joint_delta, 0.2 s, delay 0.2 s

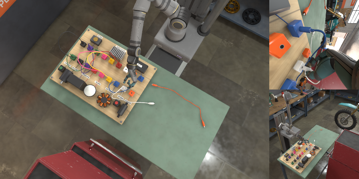R joints -101 -51 -110 118 -31 1 -90, 555 -72 60, 69 -28 -67, 37 93 -1, 16, tips 13 19 104, 13 59 105, 5 37 62. Torso joints 531. Base. Camera 785 127 1159, -20 -12 -97, -54 84 0

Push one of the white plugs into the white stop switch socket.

R553534550545512505514499t500500500i500500500m500500500 B500500500
